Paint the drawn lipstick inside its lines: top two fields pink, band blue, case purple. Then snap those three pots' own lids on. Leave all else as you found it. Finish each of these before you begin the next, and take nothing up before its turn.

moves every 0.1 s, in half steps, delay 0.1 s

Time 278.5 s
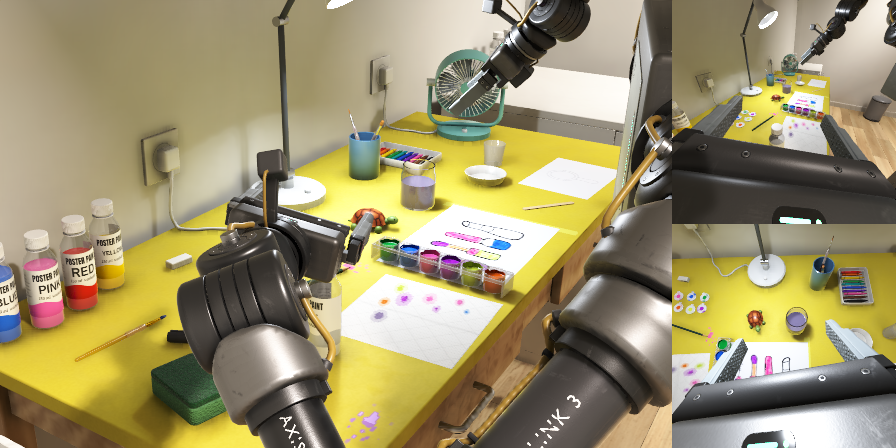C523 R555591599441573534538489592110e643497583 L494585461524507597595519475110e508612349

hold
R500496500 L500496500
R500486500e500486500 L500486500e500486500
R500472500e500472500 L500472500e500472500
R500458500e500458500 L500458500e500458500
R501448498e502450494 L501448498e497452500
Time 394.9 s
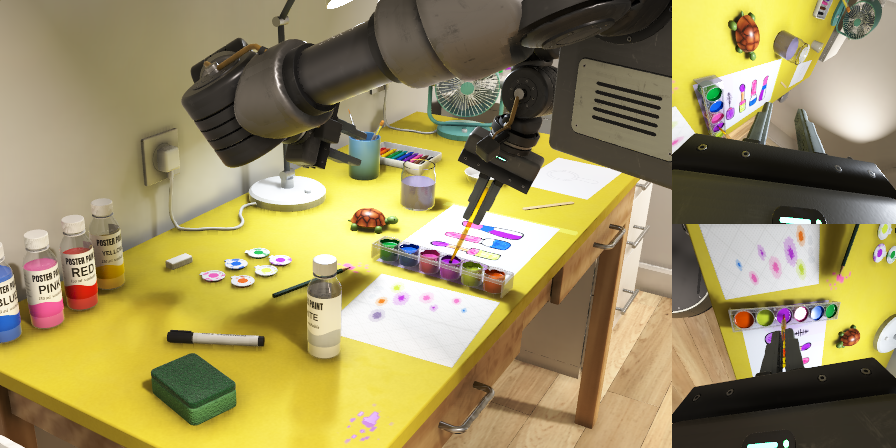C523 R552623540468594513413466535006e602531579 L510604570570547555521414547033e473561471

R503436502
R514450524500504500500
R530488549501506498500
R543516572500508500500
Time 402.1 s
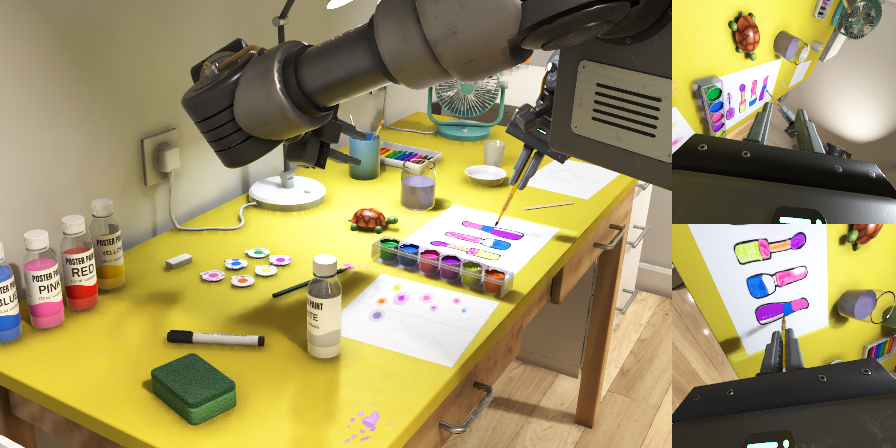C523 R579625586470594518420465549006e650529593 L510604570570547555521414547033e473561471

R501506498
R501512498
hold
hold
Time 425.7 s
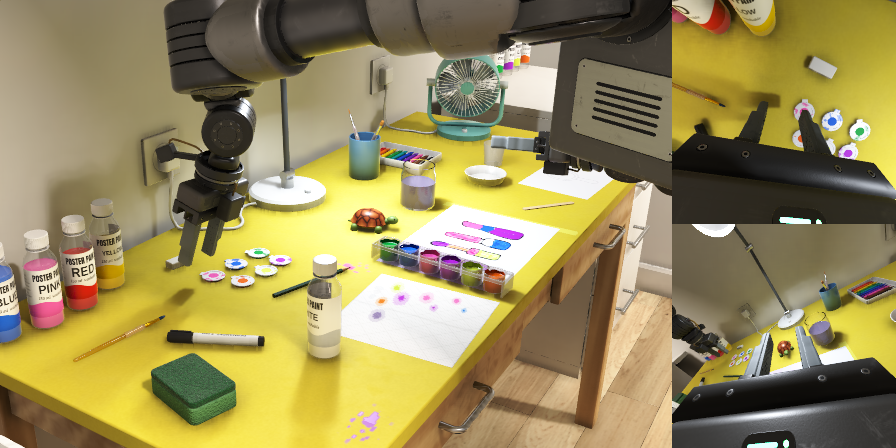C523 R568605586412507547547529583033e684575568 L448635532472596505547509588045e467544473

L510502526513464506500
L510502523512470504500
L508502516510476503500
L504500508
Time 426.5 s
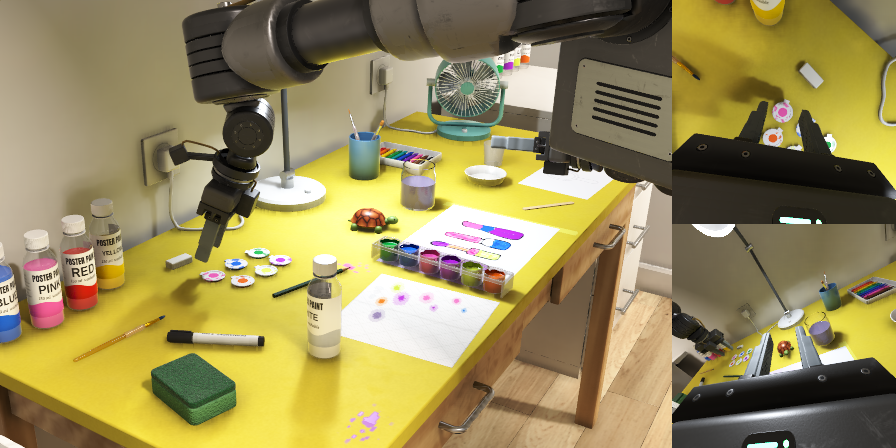C523 R568606586412507547547529583033e683575568 L450636538467594507520500598045e471547477

L500504500
L499512502
L499524502
L499536502
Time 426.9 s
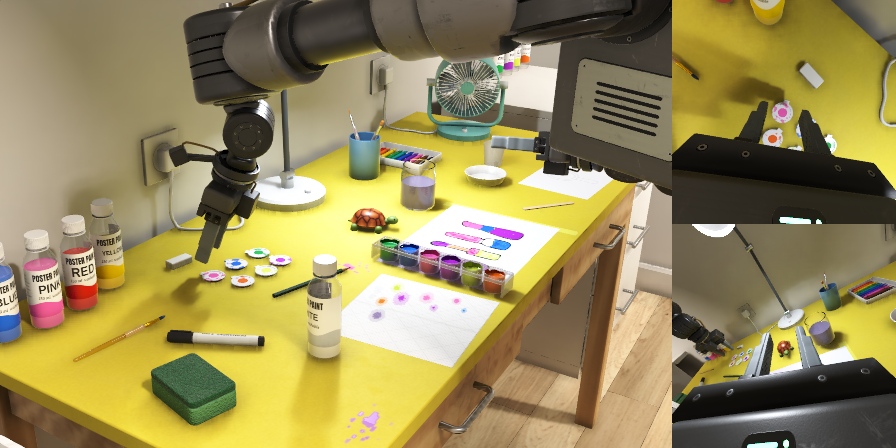C523 R568606586412507547547529583033e683575568 L450637539467594507519499598045e471548478

L499538502
L500532503
L500520503
hold
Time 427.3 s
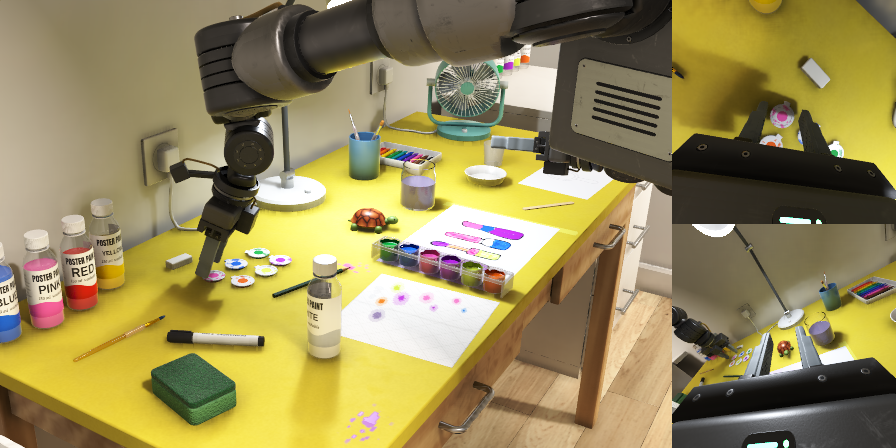C523 R568606586412507547547529583033e684575568 L450644539467594507519500598045e474551479

hold
hold
hold
L500504500
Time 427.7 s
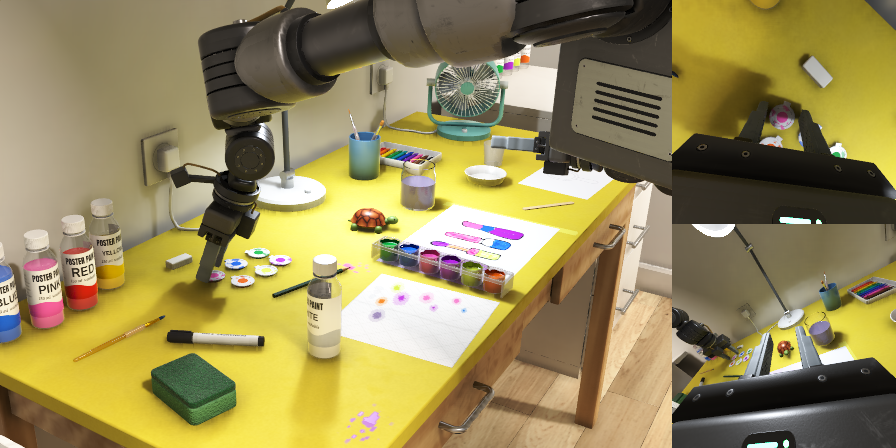C523 R568606586412507547547529583033e684575568 L450645539467594507520500598045e475552479

L500510500
L500514500
L500512500
L500512500
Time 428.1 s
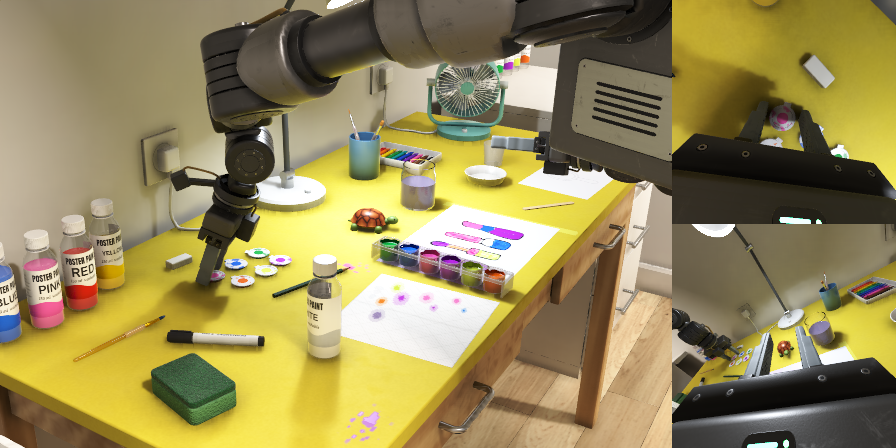C523 R568606586412507547547529583033e684575568 L450646539467594507520500598045e475553480

L500500500
hold
hold
hold
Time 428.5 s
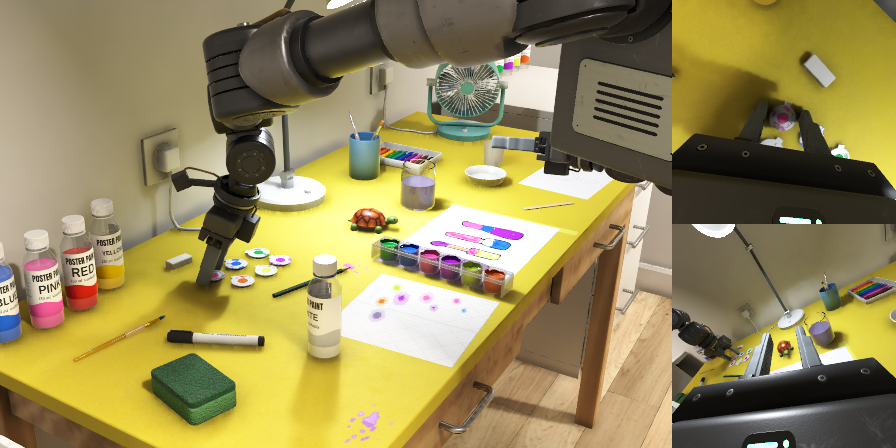C523 R568606586412507547547529583033e684575568 L450646539466594507520500598045e476553480

hold
hold
L500498500
L500496500500500500460
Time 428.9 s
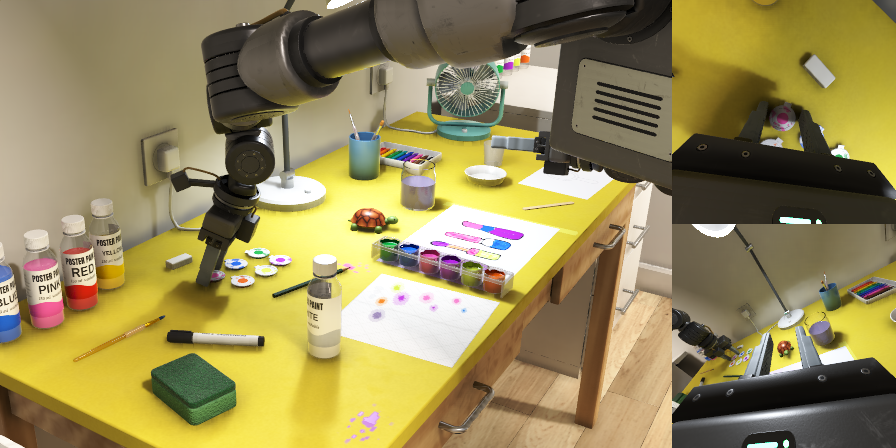C523 R568606586412507547547529583033e684575568 L450646539467594507520500598045e475553480

L500496500502500501460
L500498500502500501460
L500500500500500500500
hold
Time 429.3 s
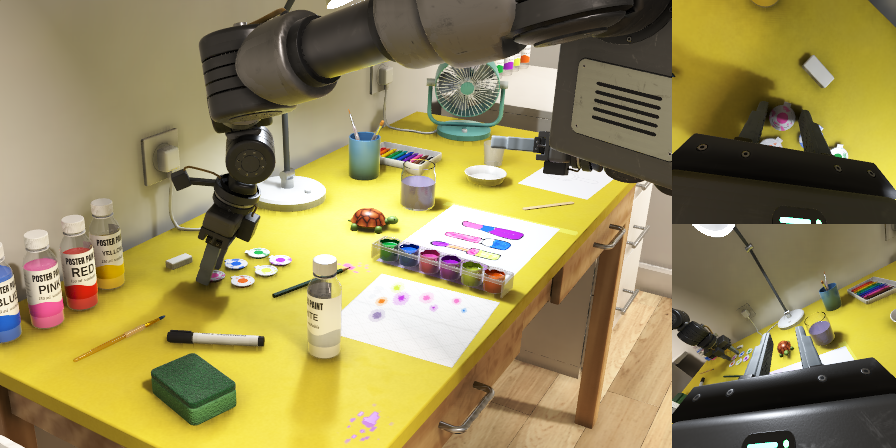C523 R568606586412507547547529583033e684575568 L450646539466594508520499598045e475553479

hold
hold
L501500498500500500490
L501500498500500500490
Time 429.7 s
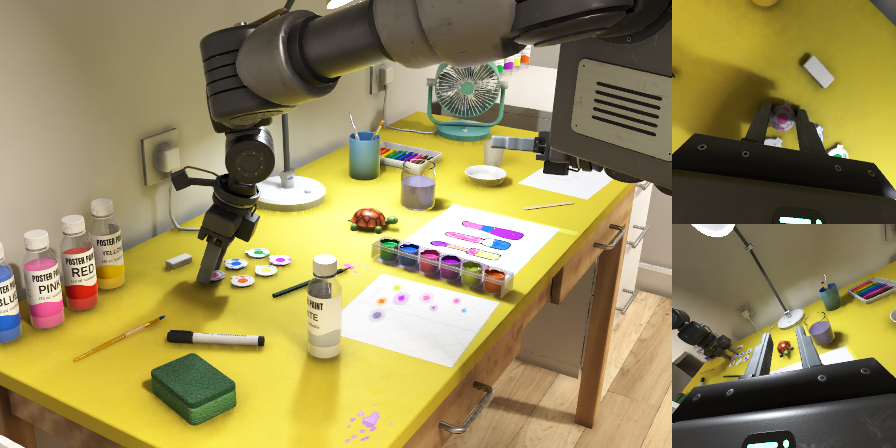C523 R568606586412507547547529583033e684575568 L450646539466594507520500598035e475553480

L500500500500500500490
hold
hold
hold
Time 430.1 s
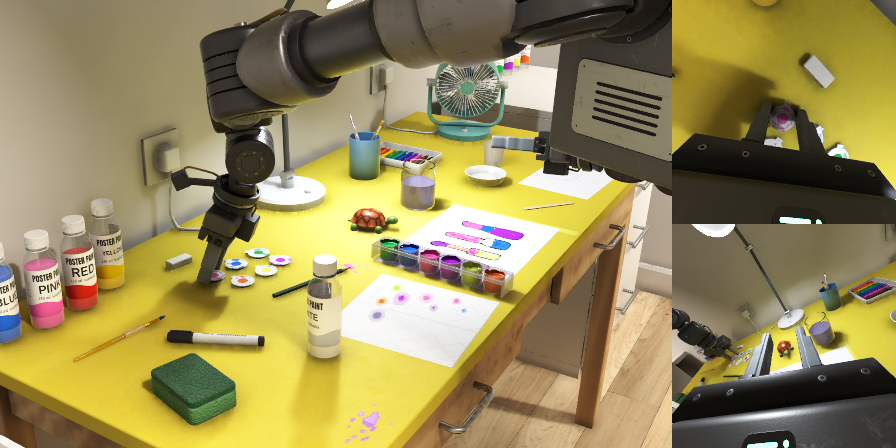C523 R568606586412507547547529583033e684575568 L450646539466594507520500598035e475553480

hold
hold
L501476498
L506456499
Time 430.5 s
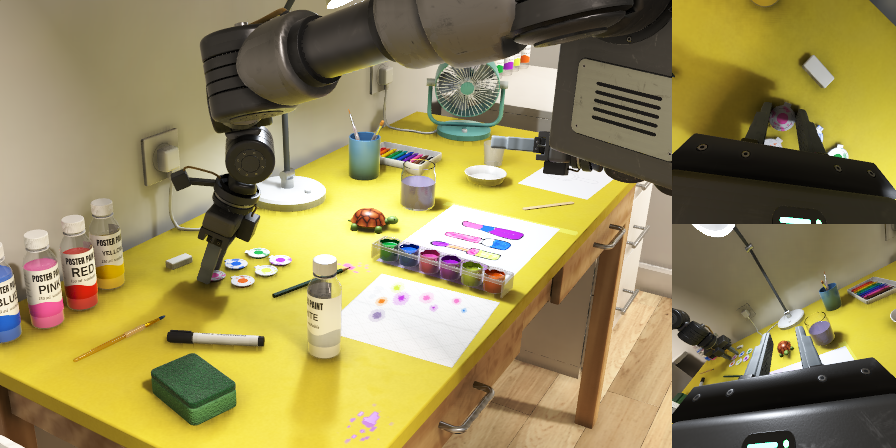C523 R568606586412507547547529583033e684575568 L450646539466594507520500598035e475553480

L530450501500510500500
L563462501500520500500
L590476502500528500500
L602486504498532499500
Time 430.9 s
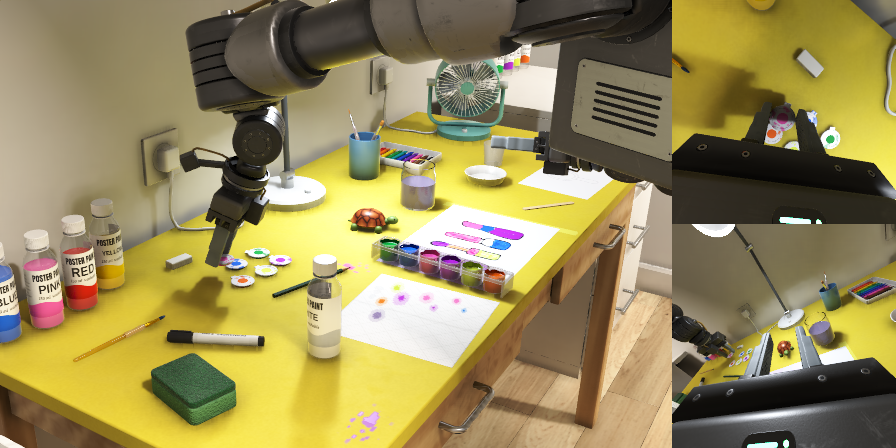C523 R568606586412507547547529583033e684575568 L456638539467594510526499597035e471549477

L612494504498534499500
L612494504500534500500
L610494503500534500500e515502520
L610492503500534500500e518486532
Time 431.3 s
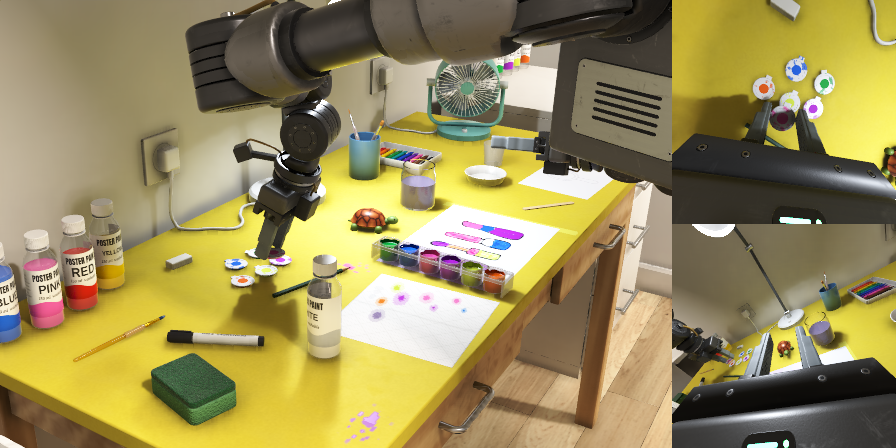C523 R568606586412507547547529583033e684575568 L479636540470594518549499587035e473550478

L609492504498534499500e522472543
L612494504498534499500e528472548
L612494504498534499500e535486546
L612494504500534500500e540482549
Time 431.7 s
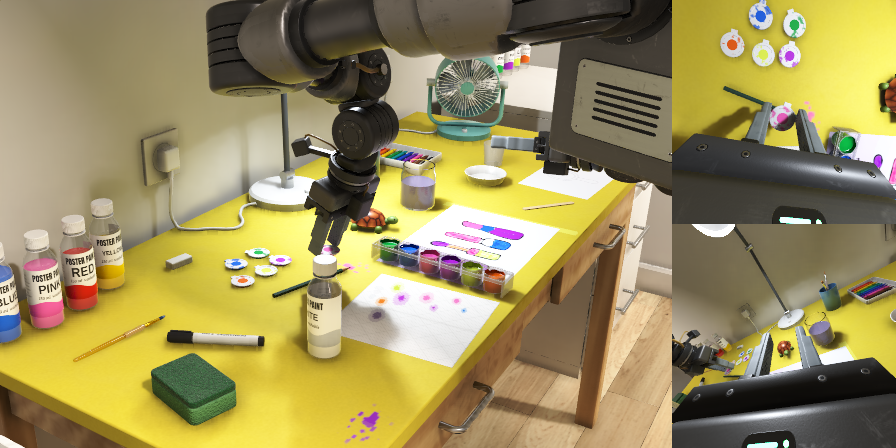C523 R568605586412507547547529583033e684575568 L498634541474594523566500576035e476546485

L610494503500534500500e544482550
L610492503500534500500
L611492501498534499500e553488549
L608492502498534499500e557482550
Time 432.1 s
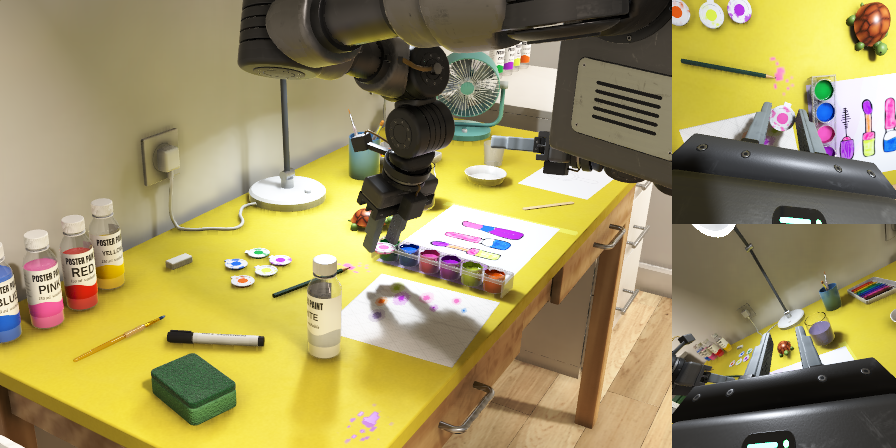C523 R568606586412507547547529583033e683574568 L520633541480594528581500558035e485544494

L592494504500528500500e552484544
L570496502500522500500
L540498501500512500500
hold
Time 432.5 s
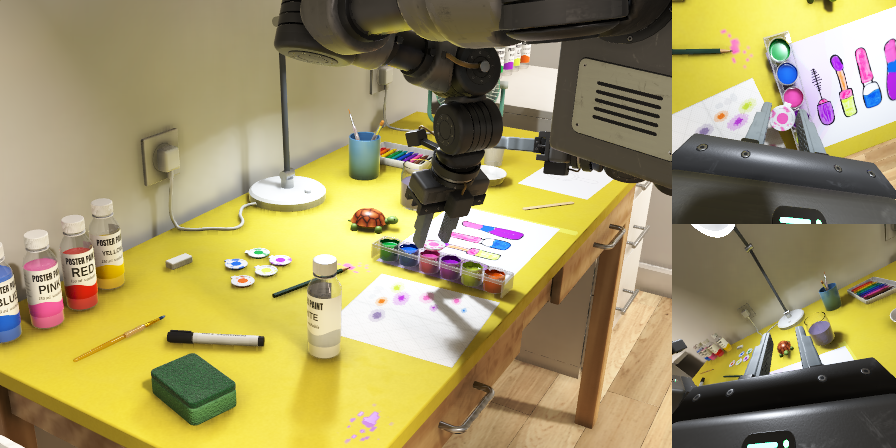C523 R568606586412507547547529583033e683575568 L538632541486594531591500541035e495541502

L501500498
hold
hold
L491506521
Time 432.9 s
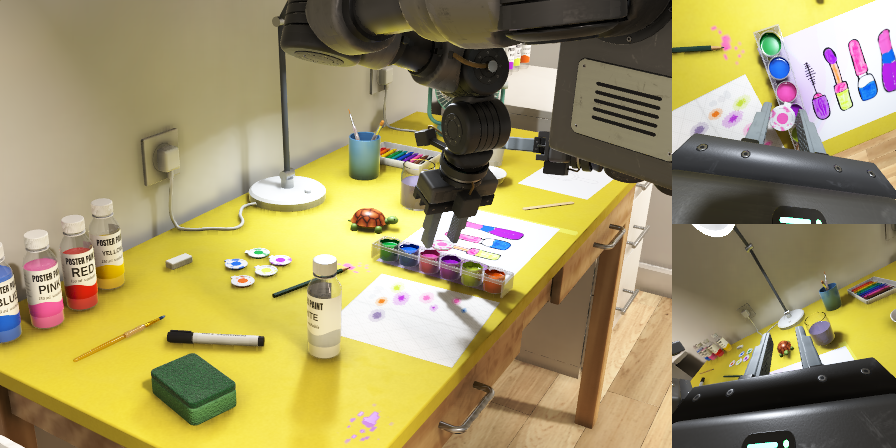C523 R568606586412507547547529583033e684575568 L540632541486594532592500539035e497541503

L485512539
L481518544
L486520534
L489518520
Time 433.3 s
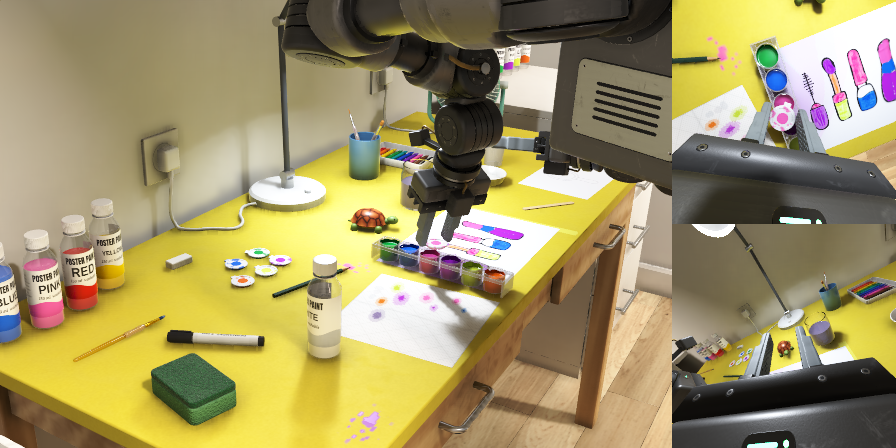C523 R568606586412507547547529583033e684575568 L538634547486594531592500540035e497542503

L495516509
L499512502
L500512500
L500510500
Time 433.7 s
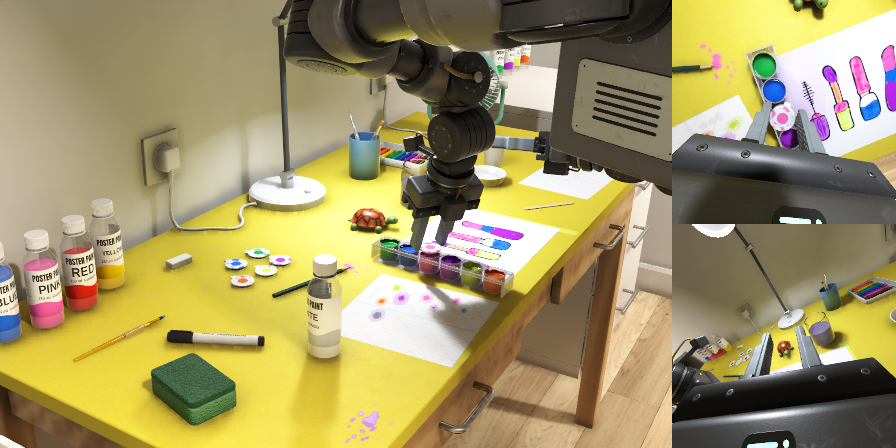C523 R568606586412507547547529583033e684575568 L537637550486594532592500540035e497544503

L500510500500500500510
L500506500500500500509
hold
hold
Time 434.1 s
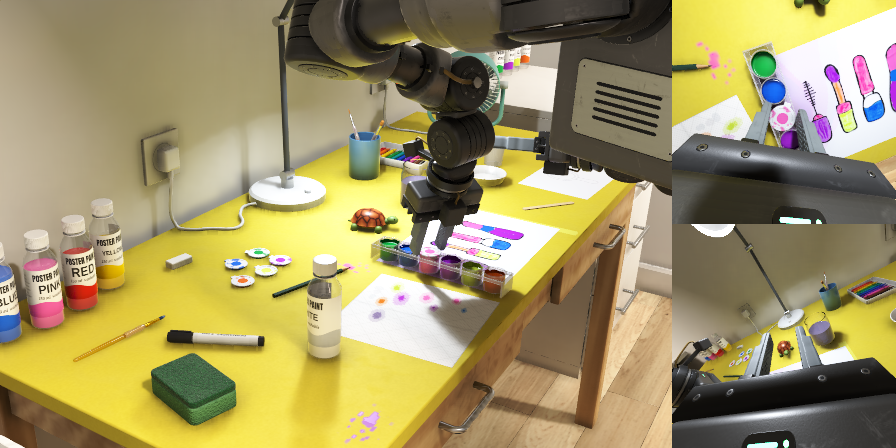C523 R568606586412507547547529583033e684575568 L537639550486594532592500539040e498545502

L500498500
L500488500
L500478500
L500480500
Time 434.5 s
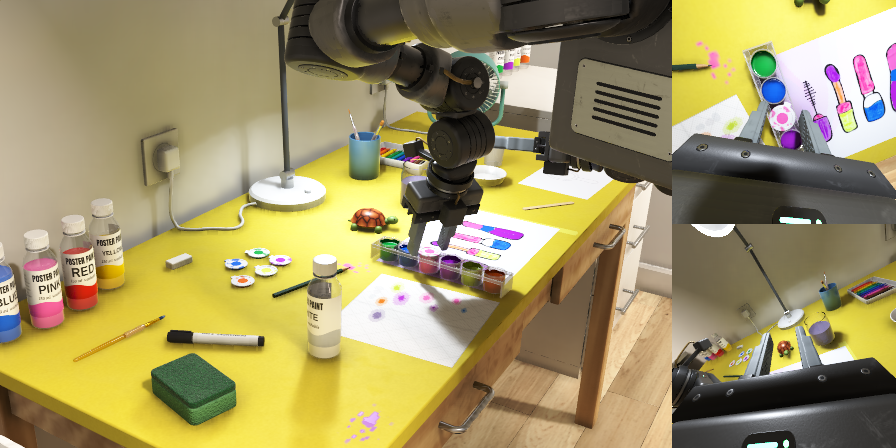C523 R568606586412507547547529583033e684575568 L537639550486594531592500540044e498545503

hold
hold
hold
L500500500500500500470
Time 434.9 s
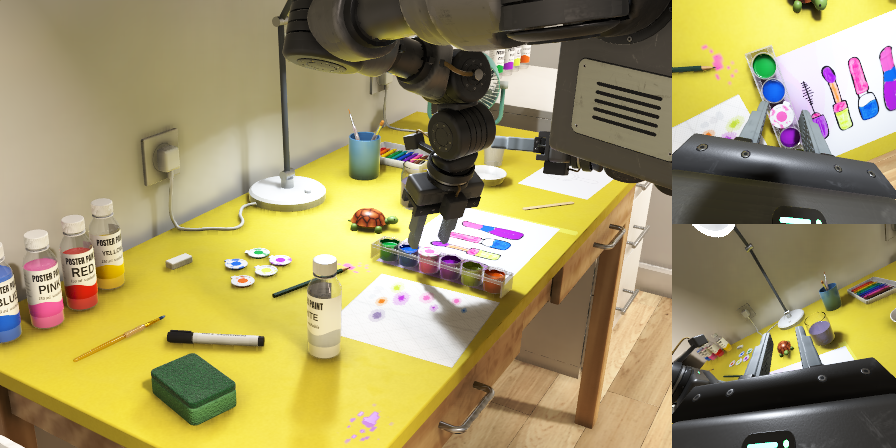C523 R568606586412507547547529583033e684575568 L537636550486594532592500539044e497544503

hold
hold
hold
hold
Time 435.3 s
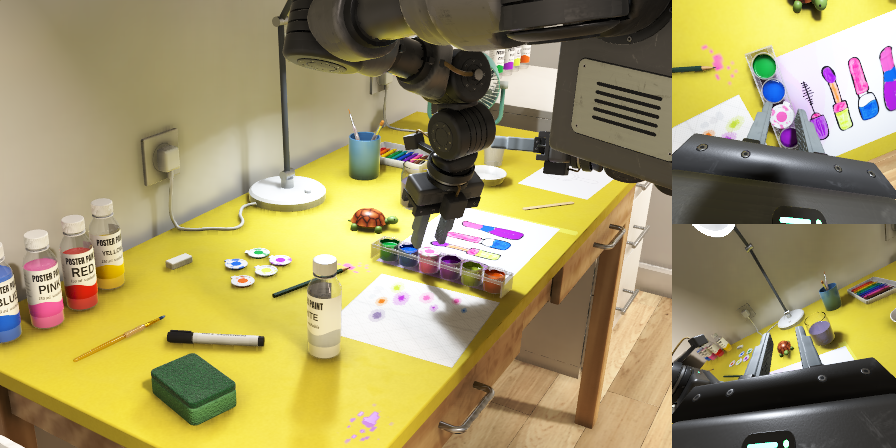C523 R568606586412507547547529583033e684575568 L537636550486594532592500539026e497544503

hold
L500504500
L498510499
L498516499
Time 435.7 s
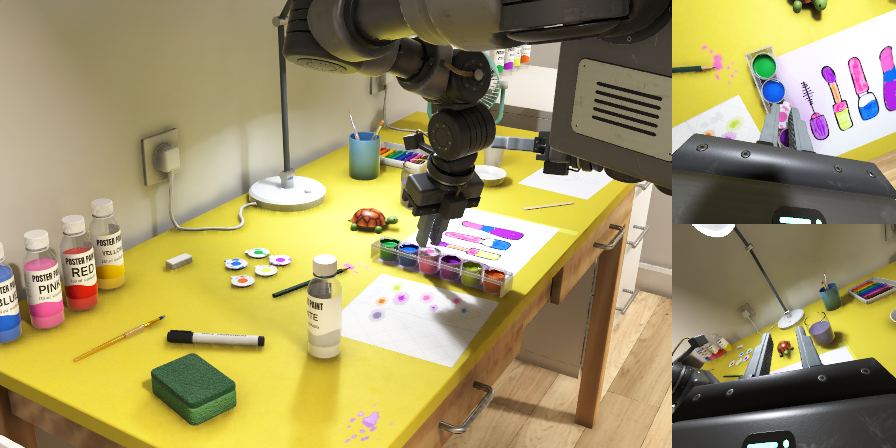C523 R568606586412507547547529583033e684575568 L537636550486594532592500539014e497544503

L498516499
L500516500
L500520500
L500522500
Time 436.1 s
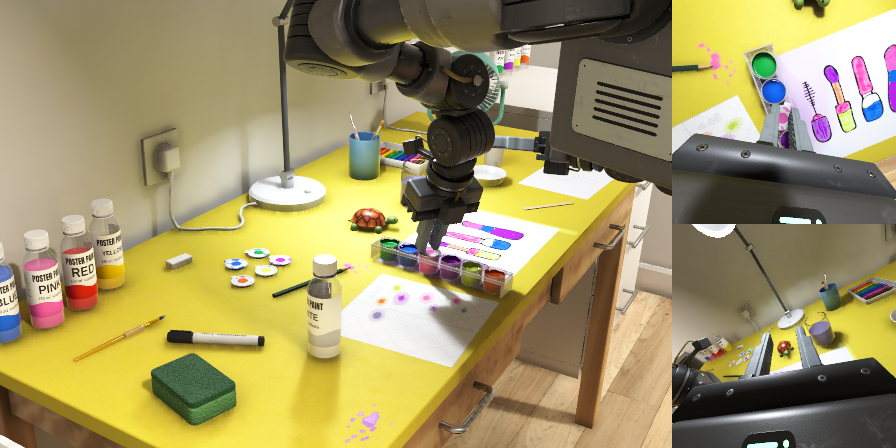C523 R568605586412507547547529583033e683575568 L537638550486594532592500540014e497545502

hold
hold
L500506500
L496494499498500499530
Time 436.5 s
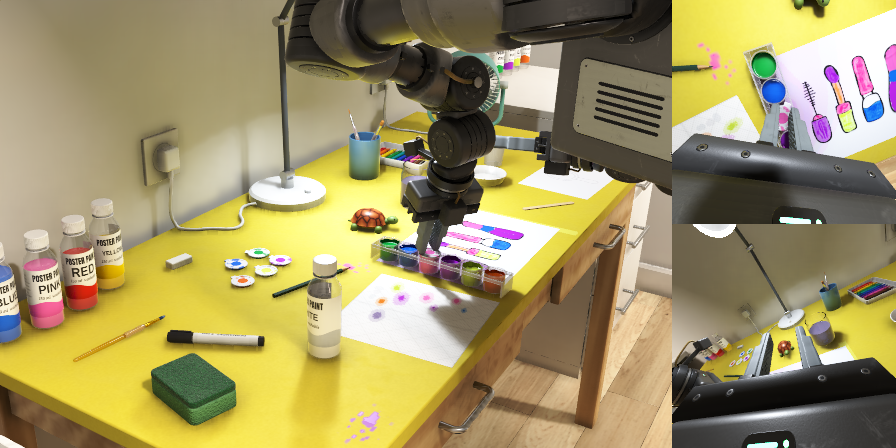C523 R568605586412507547547529583033e683575568 L537639550486594532592500539014e498546502

L476490499498494499500
L450490499500486500500
L420494498500476500500
L399498499501470498500
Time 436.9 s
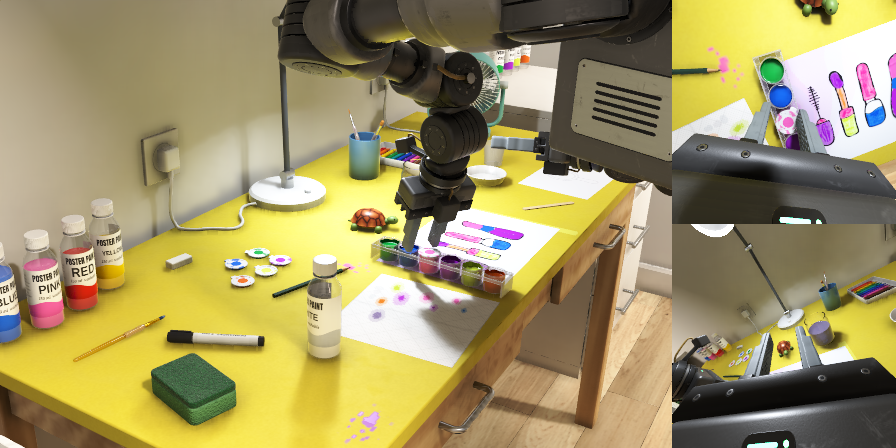C523 R568606586412507547547529583033e684575568 L532637550485594531590500543044e495544501

L386498502501468498500e452488467
L385498501500468500500e455484470
L388496500500468500500
L386496499500466500500
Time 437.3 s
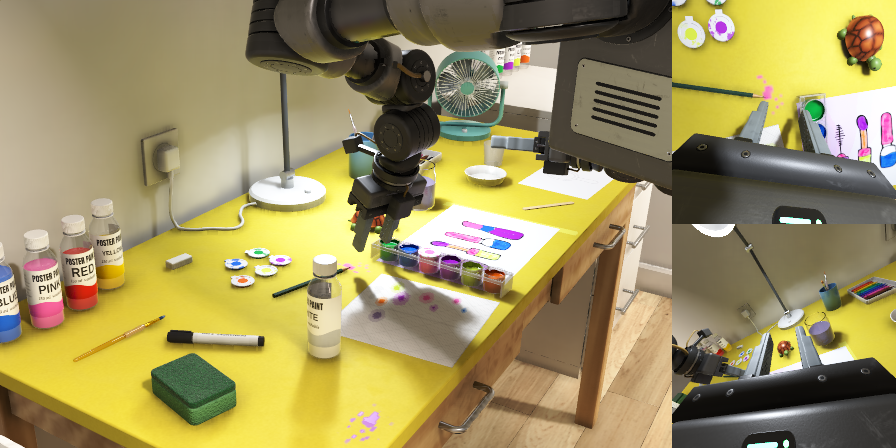C523 R568606586412507547547529583033e684575568 L512637550479594527579500561044e486542495

L389498499500466500500
L387500498500466500500
L387498498500468500500
L386498499500466500500
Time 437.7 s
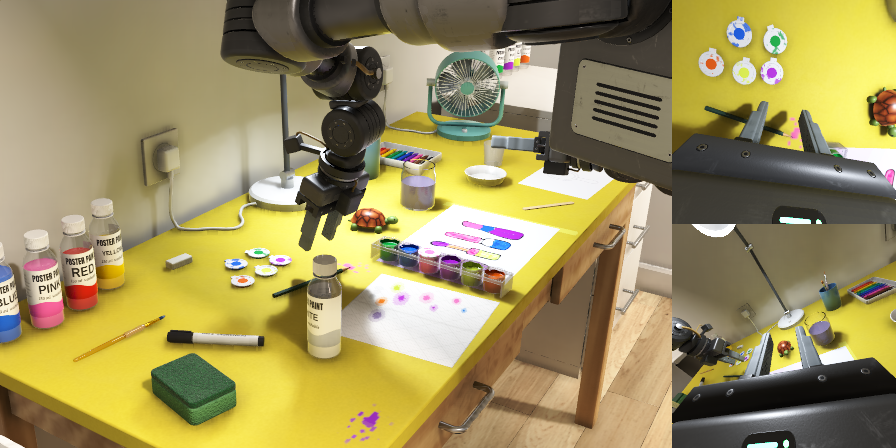C523 R568605586412507547547529583033e684575568 L489637550474594522563500577044e479541490

L388496500499466502500
L390498500500468503500
L406498500502474501500
L430498498502480501500
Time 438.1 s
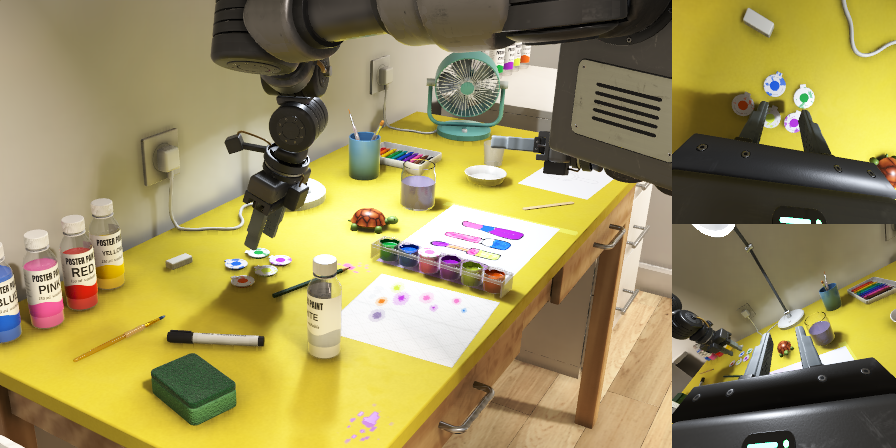C523 R568605586412507547547529583033e684575568 L467636550470594515544500590044e477541488

L460498499500488500500
hold
hold
hold
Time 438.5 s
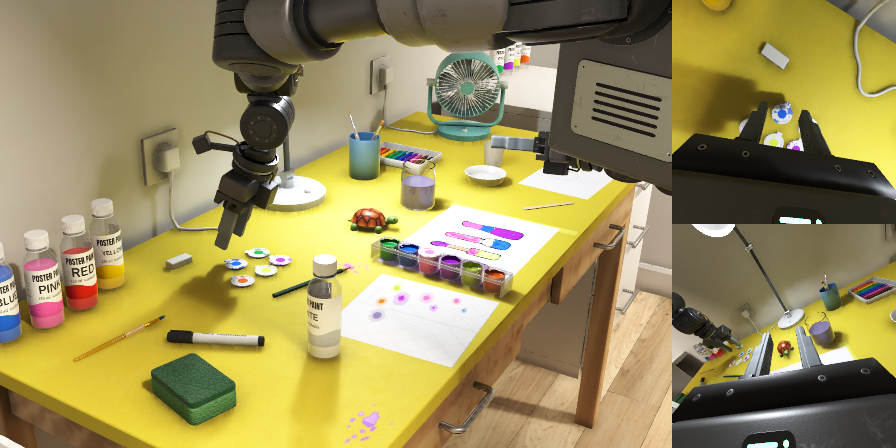C523 R568606586412507547547529583033e684575568 L457636550468594512535500593044e477541488

hold
L500512500
L502526501
L503540500
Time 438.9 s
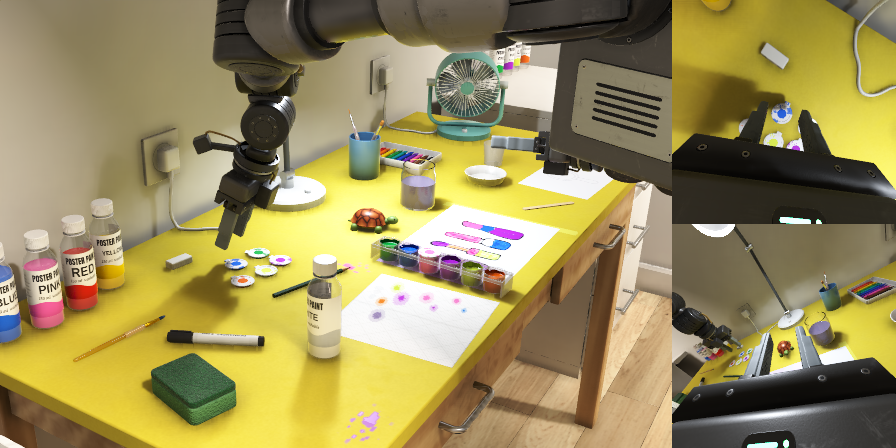C523 R568605586412507547547529583033e684575568 L457636550468594512536500593044e478542488

L502544501
L503538500
L502526501
L500514500
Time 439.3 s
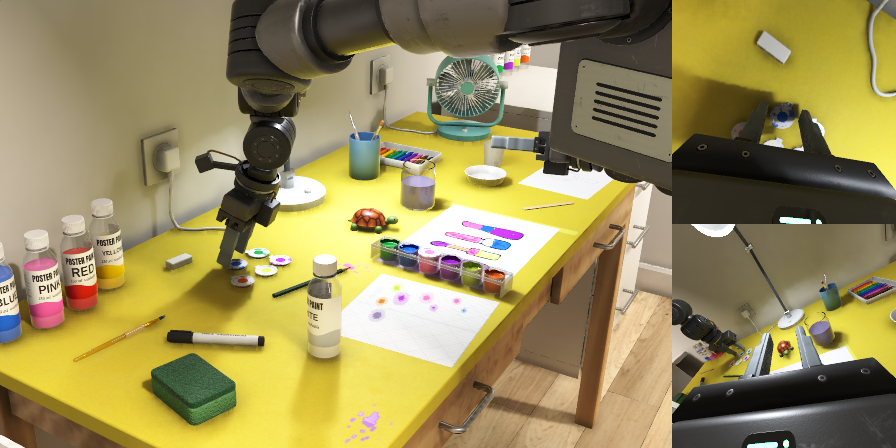C523 R568606586412507547547529583033e684575568 L458645550468594512536500593044e482548489

hold
hold
L500498500500500500460
L500498500500500500460
